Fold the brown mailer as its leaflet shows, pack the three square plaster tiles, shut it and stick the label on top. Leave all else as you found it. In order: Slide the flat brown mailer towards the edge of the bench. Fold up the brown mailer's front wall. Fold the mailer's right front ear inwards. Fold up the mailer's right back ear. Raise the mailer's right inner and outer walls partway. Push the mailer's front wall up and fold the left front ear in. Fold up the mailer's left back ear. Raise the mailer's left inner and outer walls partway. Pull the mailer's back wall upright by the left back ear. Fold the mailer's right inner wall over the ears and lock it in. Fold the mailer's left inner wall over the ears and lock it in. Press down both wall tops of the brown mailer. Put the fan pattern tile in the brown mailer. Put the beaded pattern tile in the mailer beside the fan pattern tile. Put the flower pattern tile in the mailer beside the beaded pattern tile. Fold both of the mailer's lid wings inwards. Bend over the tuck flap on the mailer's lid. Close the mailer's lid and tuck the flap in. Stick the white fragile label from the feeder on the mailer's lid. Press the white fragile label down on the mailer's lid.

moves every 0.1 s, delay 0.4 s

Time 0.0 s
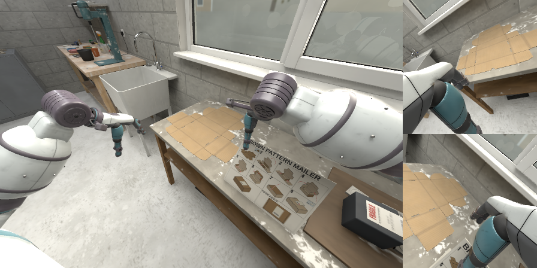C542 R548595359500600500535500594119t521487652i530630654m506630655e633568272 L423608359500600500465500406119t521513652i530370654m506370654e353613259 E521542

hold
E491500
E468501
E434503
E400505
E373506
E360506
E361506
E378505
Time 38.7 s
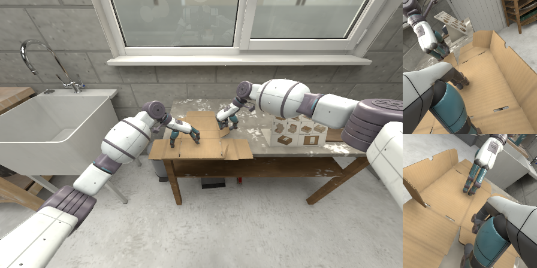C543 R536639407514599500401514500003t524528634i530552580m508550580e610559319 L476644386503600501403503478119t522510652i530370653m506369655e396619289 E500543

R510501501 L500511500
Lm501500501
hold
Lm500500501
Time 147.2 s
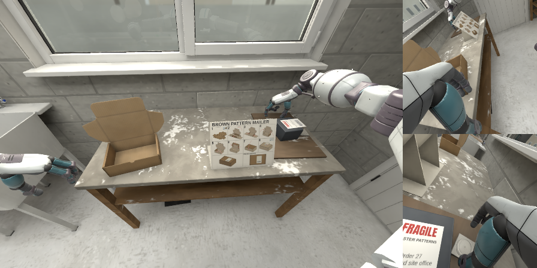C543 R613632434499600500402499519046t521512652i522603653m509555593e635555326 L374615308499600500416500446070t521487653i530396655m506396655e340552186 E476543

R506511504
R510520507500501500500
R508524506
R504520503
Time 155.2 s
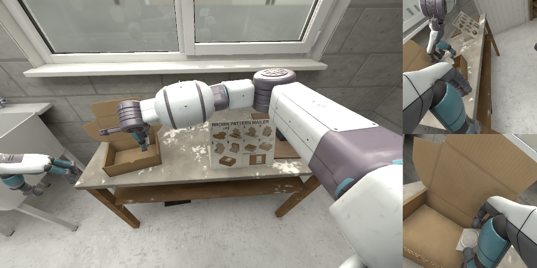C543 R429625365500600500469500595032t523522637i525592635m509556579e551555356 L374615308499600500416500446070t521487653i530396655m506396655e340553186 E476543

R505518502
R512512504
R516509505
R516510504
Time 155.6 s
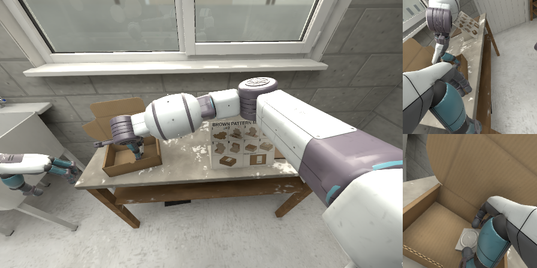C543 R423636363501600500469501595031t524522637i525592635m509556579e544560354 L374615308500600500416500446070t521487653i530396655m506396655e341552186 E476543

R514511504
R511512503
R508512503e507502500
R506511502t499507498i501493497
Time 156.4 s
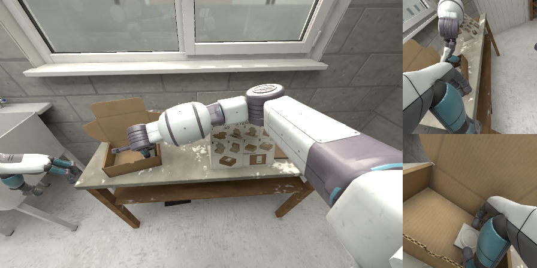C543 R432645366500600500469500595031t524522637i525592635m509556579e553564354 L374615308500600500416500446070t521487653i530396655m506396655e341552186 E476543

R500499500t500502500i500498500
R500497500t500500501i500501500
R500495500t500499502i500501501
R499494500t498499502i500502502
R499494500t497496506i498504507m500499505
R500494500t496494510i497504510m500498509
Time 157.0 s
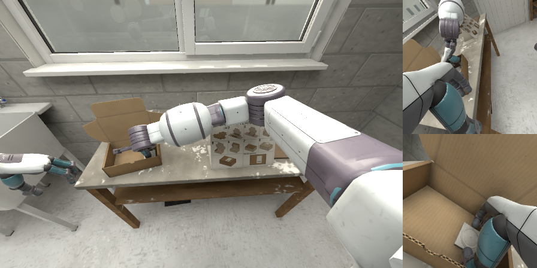C543 R432646366500600500469500595032t524522637i525592635m509556579e553564354 L374615308500600500416500446070t521487653i530396655m506396655e341552186 E476543

R500494500t499493512i497508515m500498509
R500489498m500500508
R501482497t501496504i500504506m500501505e503489502
R501469497t500497501i500501501m500501504e504481503
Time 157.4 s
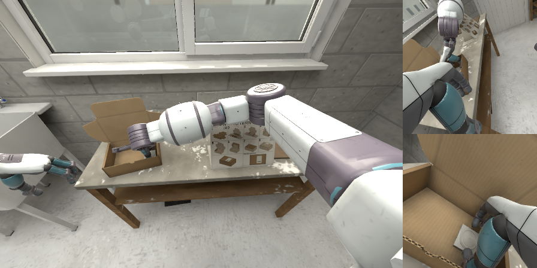C543 R432643366500600500469500595036t522519641i524596640m509555581e553563354 L374615308500600500416500446070t521487653i530396655m506396655e341552186 E476543

R501458498t500499500e504477503
R501454496t500501500e504476503
R506458495500499500500e509476503
R524471500500497500500
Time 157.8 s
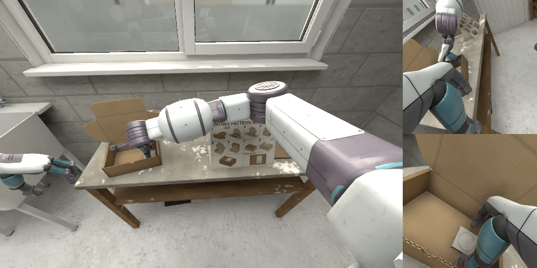C543 R433638365500600500469500595046t521512652i521603653m509554591e554559355 L374615308500600500416500446070t521487653i530396655m506396655e341552186 E476543

R543482508499495500500
R554486513499496500500e560490494
R555483514t499500500e558485492
R549474515500501499500
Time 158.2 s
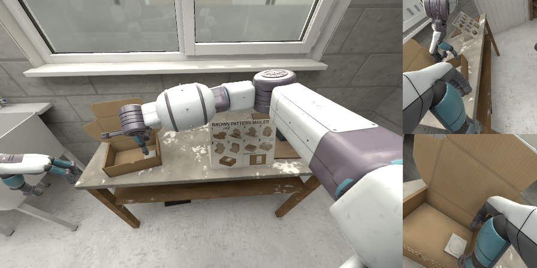C543 R434620363499600501468499595046t521512652i521603653m509554593e560550356 L374615308500600500416500446070t521487653i530396655m506396655e341552186 E476543

R544467515499505499500
R540460517499508499500
R541460518499509499500e534479489
R543463522500510499500e532481488
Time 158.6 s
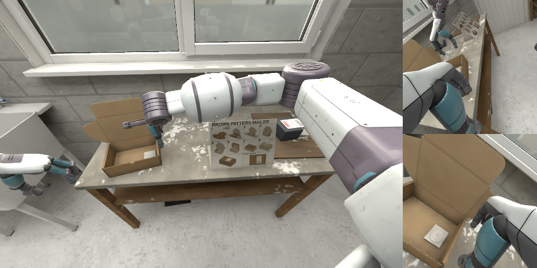C543 R455613369499600500464499593046t521512652i521603653m509554593e583545353 L374614308499600500416500446070t521487653i530396655m506396655e340553186 E476543

R545467524500511500500e534485486
R549475527500512500500e535489484
R551480531500513499500e533490484
R552484533500514499500
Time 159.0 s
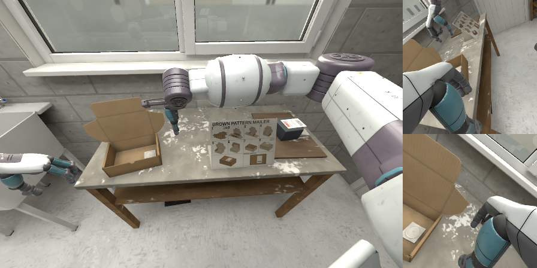C543 R473597376500600500474500597046t520512652i521603653m509554593e598538349 L374615308500600500416500446070t521487653i530396655m506396655e341552186 E476543

R553488533500514499500
R554490532500515499500e527498484
R555493531500516499500e526498484
R556497529500517499500e525501484
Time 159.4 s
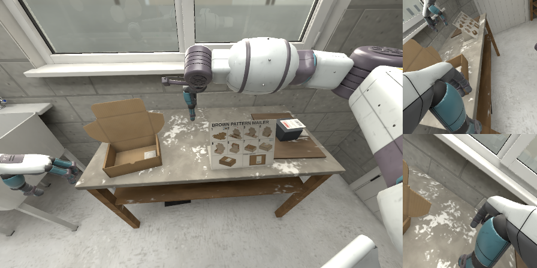C543 R493587388499600500491500600046t520512652i521603653m509554593e612535342 L374615308500600500416500446070t521487653i530396655m506396655e340553186 E476543

R557500527500517499500e522503485
R557503525500518499500e521503485
R558505523501519499500e518503486
R557508521501519499500e516503487
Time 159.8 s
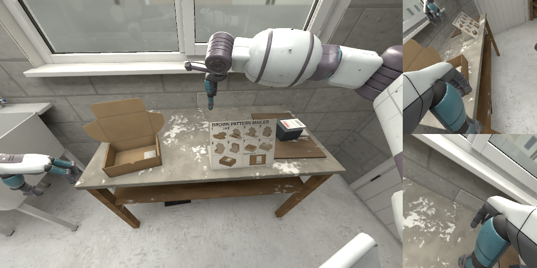C543 R516584401499600500513500599046t520512652i521603653m509554593e623535336 L374615308500600500416500446070t521487653i530396655m506396655e340553186 E476543

R557510520501519499500e516504487
R558512520500520499500e513504489
R558511519500520499500e511504490
R557510519500520500500e510503491
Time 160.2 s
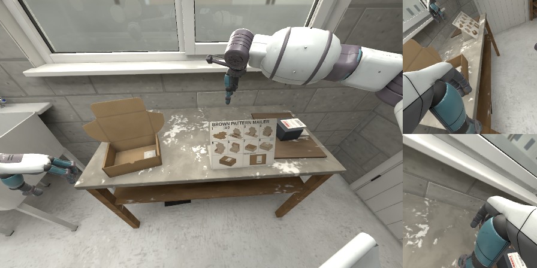C543 R540585411499600500539500592046t520512652i521603653m509554593e632536329 L374615308500600500416500446070t521487653i530396655m506396655e341552186 E476543

R557512518501519499500e510504491
R557514517501518499500e508504493
R555512517501518499500
R555514515500517499500
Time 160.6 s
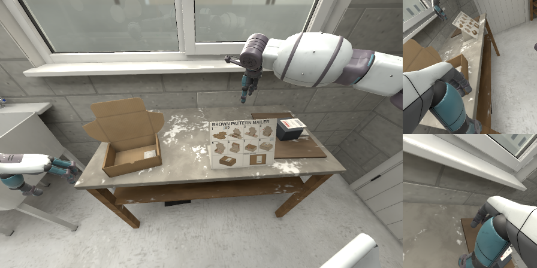C543 R563590420499600499563501578046t520512652i521603653m509554593e637538325 L374615308500600500416500446070t521487653i530396655m506396655e341553186 E476543

R555517513500516499500
R554518512501515499500
R553519512501514499500e503503497
R552519511501514499500e501502499
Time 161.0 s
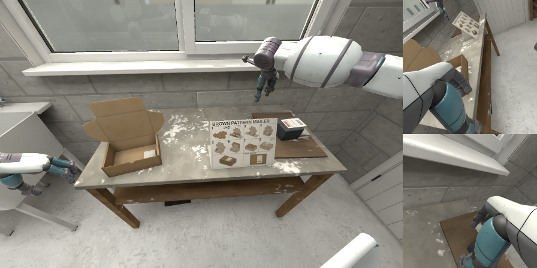C543 R587593427499600500581501559046t520512652i521603653m509554593e640538322 L374614308499600500416500446070t521487653i530396655m506396655e341552186 E476543

R552518511500514499500e500503499
R552519510500514499500e498505502
R552520511501514499500e497505502
R548523510501513499500e495505504
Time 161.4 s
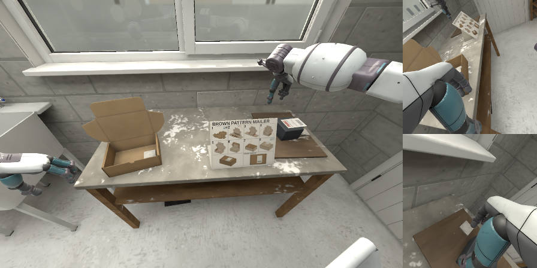C543 R609602432499600500592501540046t520512652i521603653m509554593e642540320 L374614308499600500416500446070t521487653i530396655m506396655e341552186 E476543

R542527509501511499500
R528533506501507499500
R515537503501504500500
R504539501
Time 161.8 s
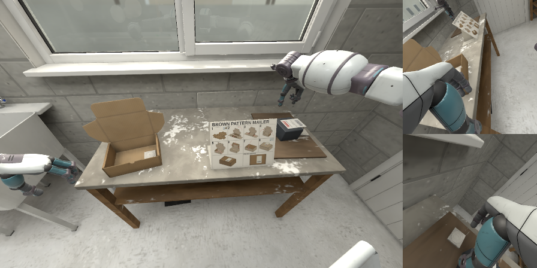C543 R631610437500600500598501520046t520512652i521603653m509554593e640543322 L374615308500600500416500446070t521487653i530396655m506396655e341553186 E476543

R500536501
R499523500500500499500
hold
R499500500
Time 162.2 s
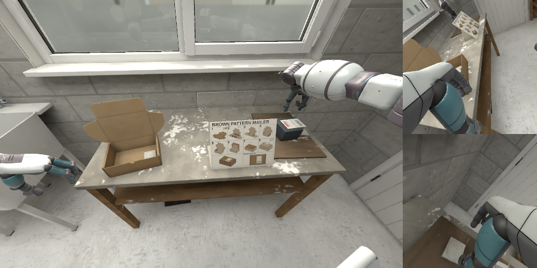C543 R642624439499600500599501511046t520512652i521603653m509554593e637548324 L374615308499600500416500446070t521487653i530396655m506396655e341552186 E476543

hold
R499502500
R496511501500498500500
R493521501
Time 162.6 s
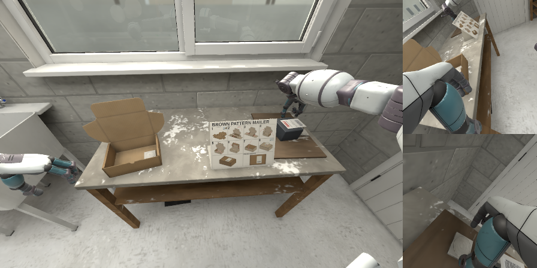C543 R642632439500600500599500511046t520512652i521603653m509554593e636550325 L374615308500600500416500446070t521487653i530396655m506396655e341552186 E476543

R494524501500498500500e495505504
R497519501e496503503
R499510500
R500503499
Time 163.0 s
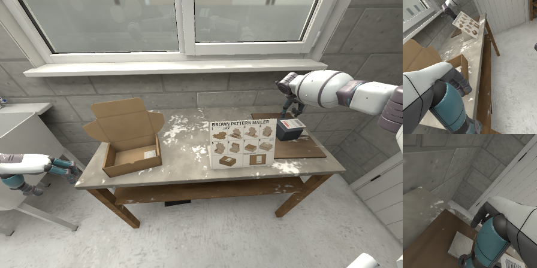C543 R641635439500600500599500512046t520512652i521603653m509554593e635551326 L374615308500600500416500446070t521487653i530396655m506396655e341553186 E476543

Rt498500500
hold
Rt500500499i500498497
R500504500t501504494i501495492
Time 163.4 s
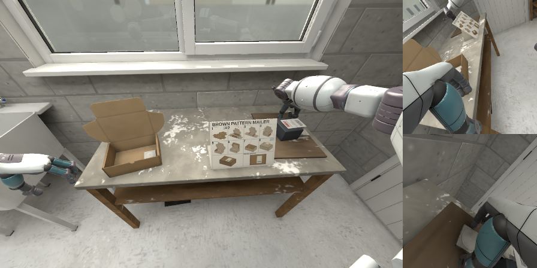C543 R639641439500600500599500513046t521513652i521604653m509554593e634552327 L374615308500600500416500446070t521487653i530396655m506396655e341552186 E476543

R501507500t502504493i501495492
R501508500i502496492
R501507500t502504493i502496492
R501507500t503506490i502496492
R501507500t502506490i501496494
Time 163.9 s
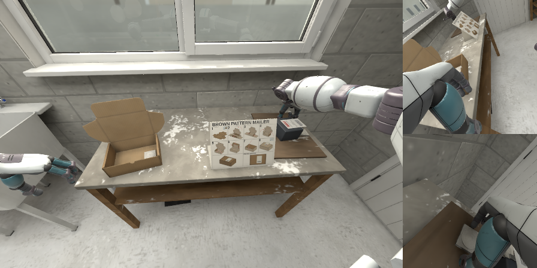C543 R639642439500600500599500513042t521514649i522599647m509554593e634552327 L374615308500600500416500446070t521487653i530396655m506396655e341552186 E476543

Rt501504494i501495497
Rt499501502i500498501
Rt499502504i500496501m500500497
Ri500497501m500499496
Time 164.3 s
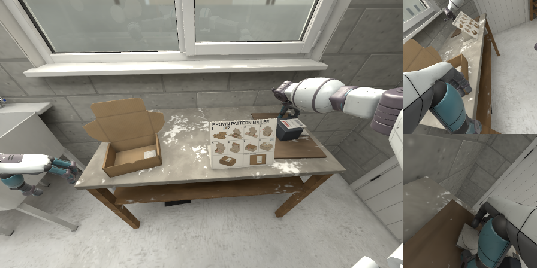C543 R640644439500600500599500513033t524521638i524594637m509554593e633553327 L374615308500600500416500446070t521487653i530396655m506396655e341552186 E476543

Rt500504499i500496498
R500499501i501496498m500500496
R500495500
R500488500
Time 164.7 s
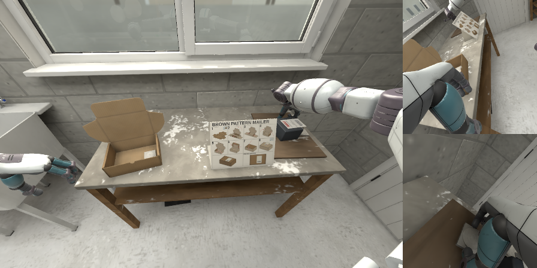C543 R640644439500600500599500513032t523522638i524593637m509554591e634553328 L374615308500600500416500446070t521487653i530396655m506396655e341552186 E476543

R500480500m500500497
R500468500
R500458500t500504499i500495498m500500497e508484493
R498453500t501505499m500501497e507483495
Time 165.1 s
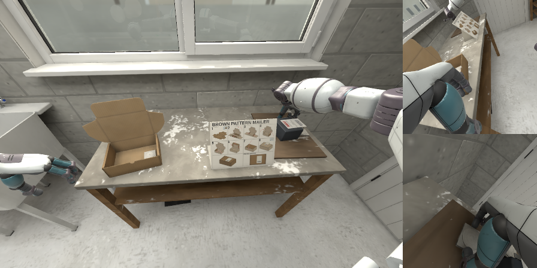C543 R639643439500600500599500513030t524523637i525592636m509554587e634552327 L374615308500600500416500446070t521487653i530396655m506396655e341552186 E476543

R493452499500498500500i501495498m500500497e508485493
R481457496499495500500t501506498m500501497e508488493
R467462493499491500500t500507497i501494498m500501497e508488493
R453470490499487500500
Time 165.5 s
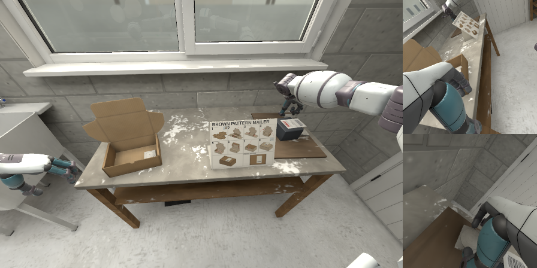C543 R639629439500600500599500513031t523522637i524592636m509554583e637547325 L374615308500600500416500446070t521487653i530396655m506396655e341552186 E476543

R446474489500485500500
R443478488500485500500
R443478489499485501500
R443478488499485501500e498492502
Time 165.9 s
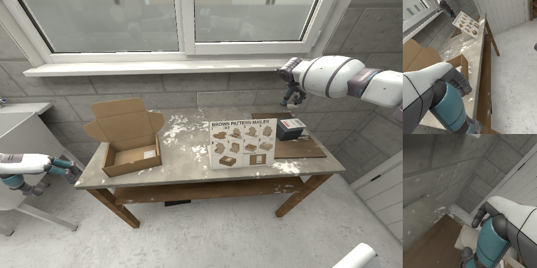C543 R630611437500600500597500523031t524522637i525592635m509556579e641542321 L374615308500600500416500446070t521487653i530396655m506396655e340552186 E476543

R443479488499484501500
R442480486499483501500
R442483485499483501500
R441484484499482501500e493495507
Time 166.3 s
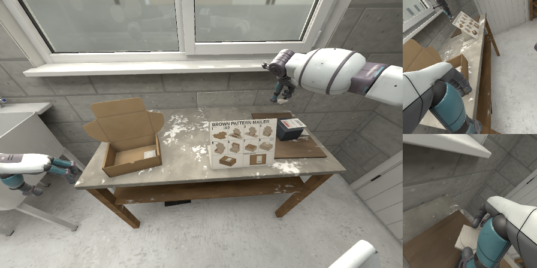C543 R607602432500600501590499543032t524522636i525592635m509556579e641540321 L374615308500600500416500446070t521487653i530396655m506396655e341552186 E476543

R440485484499481501500e493493507
R440486482499481501500e492494508
R440488481499480500500e489496510
R440489480500480500500e489496510
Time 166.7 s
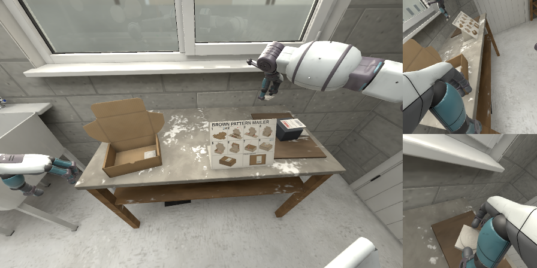C543 R583594426500600501578499563032t524522636i525592635m509556579e639539323 L374615308500600500416500446070t521487653i530396655m506396655e341553186 E476543

R440489480500480501500e486495512
R440491480499480501500e485497513
R440490480499480501500e483497514
R441493478499481501500e482495514
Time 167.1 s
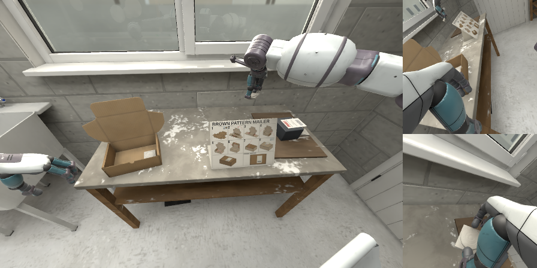C543 R559588418501600500557499582032t524522636i525592635m509556579e635536327 L374615308500600500416500446070t521487653i530396655m506396655e341552186 E476543

R443496477499482501500e482497514
R444499475500483501500e479498515
R444503473500483501500e478499515
R446503472500484501500e476498515
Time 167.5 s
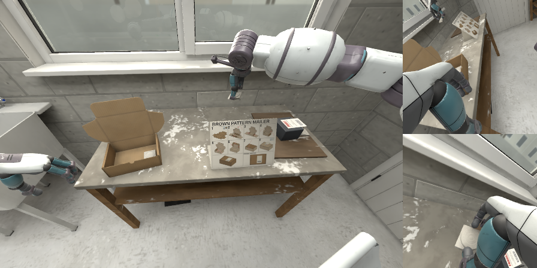C543 R534583409501600500532499595032t524522636i525592635m509556579e628534332 L374614308500600500416500446070t521487653i530396655m506396655e341552186 E476543

R448508471499486501500e476499515
R450511470499487501500
R451511470499487501500
R452514471500487501500e470506515
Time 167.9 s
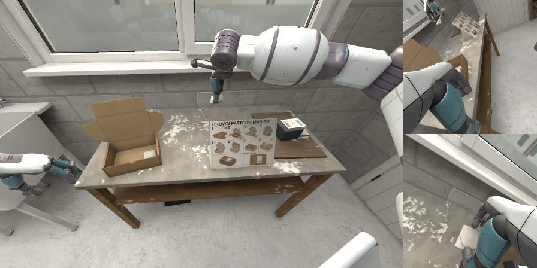C543 R511584398501600501508499600032t524522636i525592635m509556579e619534338 L374615308499600500416500446070t521487653i530396655m506396655e341552186 E476543

R453518472500488501500e468506515
R454523474500489500500e467507515
R456528477499490500500e467511514
R459533481499490501500e470515511
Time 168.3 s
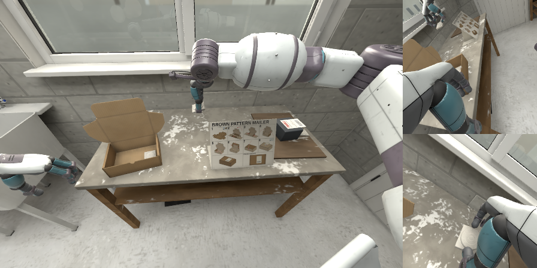C543 R490588386500600500489500599032t524522636i525592635m509556579e607536345 L374615308500600500416500446070t521487653i530396655m506396655e341553186 E476543

R462538483500491501500e470517510
R463538484500492501500e468518509
R461537484500494501500e465520509
R458527486500496501500e461516508
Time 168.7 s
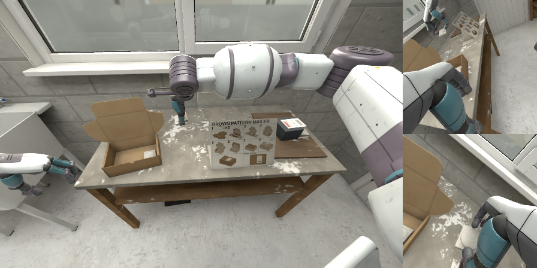C543 R471597375501600500473500596032t524522636i525592635m509556579e593539350 L374614308499600500416500446070t521487653i530396655m506396655e341552186 E476543

R456521488e457513508
R454512490500501501500e452510506
R454508490501502500500e452507505
R454504491501503501500e449507502
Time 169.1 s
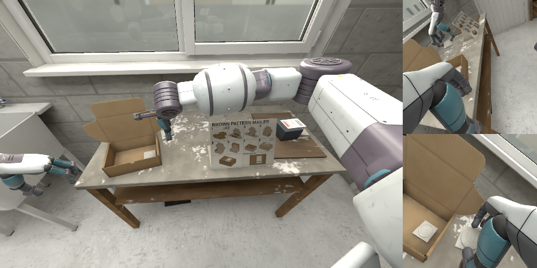C543 R455613368500600500463500593032t524522636i525592635m509556579e578547354 L374615308499600500416500446070t521487653i530396655m506396655e340552186 E476543

R454506490501503500500e449508500
R454505491500503500500e450506498
R457505491500503500500e455503497
R473503495
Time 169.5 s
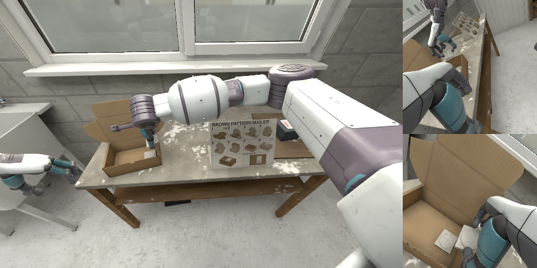C543 R436618364500600500464500593032t524522636i525592635m509556579e558550356 L374615308499600500416500446070t521487653i530396655m506396655e341553186 E476543

R490500498
R500499501501500501500
hold
R501503500
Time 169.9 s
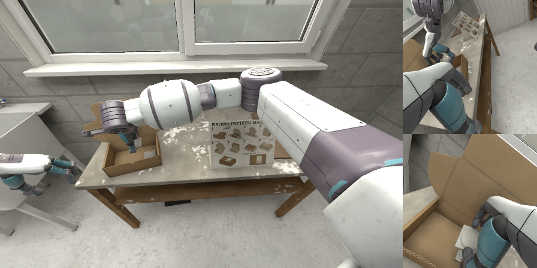C543 R418620360501600499469501595032t524522636i525592635m509556579e540552355 L374615308500600500416500446070t521487653i530396655m506396655e341552186 E476543

R499517499
R498533499500501500500
R499542499e494523496
R499542500e496520496
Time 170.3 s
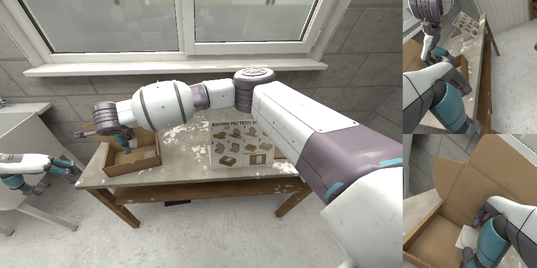C543 R417620360500600500469500595032t524522636i525592635m509556579e539552355 L374615308499600500416500446070t521487653i530396655m506396655e340552186 E476543

R499534500e498516497
R499527499e498515497
R500521499e499512498
R500517499e499509498
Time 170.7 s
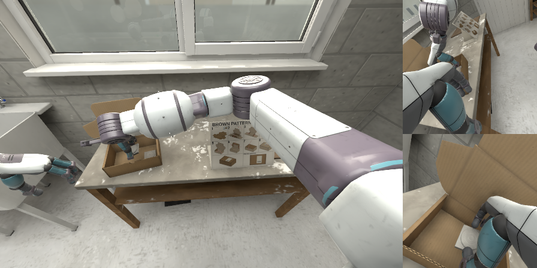C543 R417633360500600500470500595032t524522636i525592635m509556579e538560353 L374615308500600500416500446070t521487653i530396655m506396655e341552186 E476543

R501510500
hold
hold
R500501500
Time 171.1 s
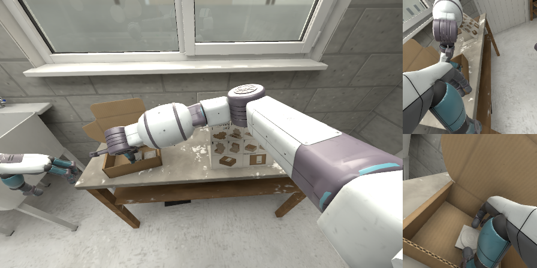C543 R417644360500600500470500595032t524522636i525592635m509556579e537565352 L374615308500600500416500446070t521487653i530396655m506396655e341552186 E476543

Rt500505499i501495498
R500500500t500502500i500498500
R500499500t500500501i500500501
R500497500t499499502i499501502
R500495500i500501502
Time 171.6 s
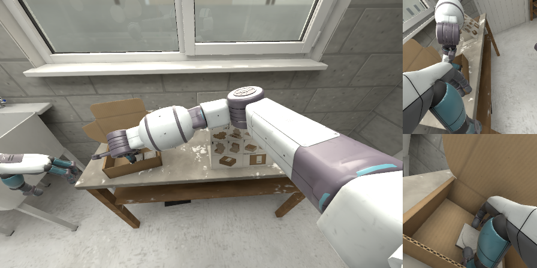C543 R417646360500600500470500595032t524522636i525592635m509556579e537566352 L374615308500600500416500446070t521487653i530396655m506396655e341552186 E476543

R500494500t499497505i499504506m500499503
R500494500t498494510i498505510m500499508
R500494500t498493512i498506513m500498509
R500494500t500495510m500499509
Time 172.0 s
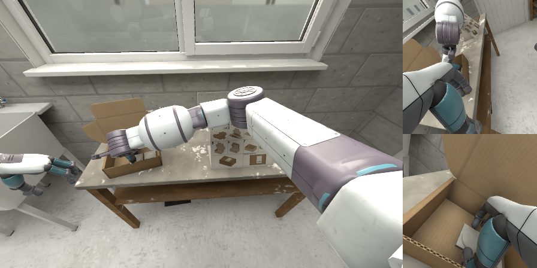C543 R417645360500600500470500595033t523521638i524593637m509556579e537565352 L374615308500600500416500446070t521487653i530396655m506396655e341552186 E476543

R500489499t500497505i499504506m500500506
R501482497e501489502
R501469497m500501502e503480504
R501458497e502476504
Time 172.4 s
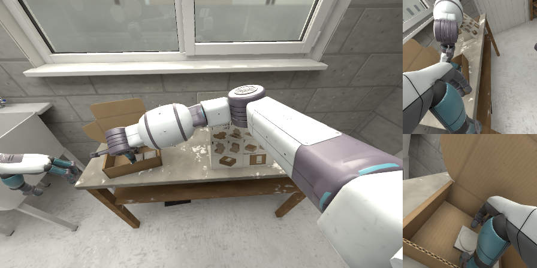C543 R417643360500600500470500595043t521514650i522601651m509554588e537564353 L374615308500600500416500446070t521487653i530396655m506396655e341552186 E476543

R501454495e503475504
R505457495
R524472501500499500500
R544486510500498500500e548489505
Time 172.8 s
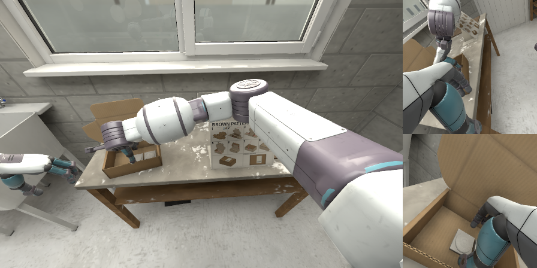C543 R417631359500600500470500595046t522513652i521603654m509555592e538558354 L374615308500600500416500446070t521487653i530396655m506396655e341553186 E476543

R556495514499497500500e559492503
R558495515499496499500e563492500
R556494514499496499500e561495496
R554491514499497500500e561492493
